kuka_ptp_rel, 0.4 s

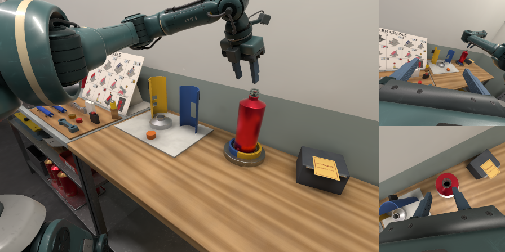R joints 93 25 73 107 -73 -93 113, 177 -688 293, 20 -40 -89, -89 -46 1, 50. L joints 23 34 -4 117 -71 68 -37, 426 113 326, 18 -98 -7, -98 -18 9, 110. Torso joints 407. Base. Camera -398 -381 461, 86 -20 -48, -21 -98 2

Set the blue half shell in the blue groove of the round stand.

R: PTP_REL {A1 0.20, A2 0.11, A3 -0.34, A4 -0.11, A5 -0.32, A6 -0.94, A7 -1.94}
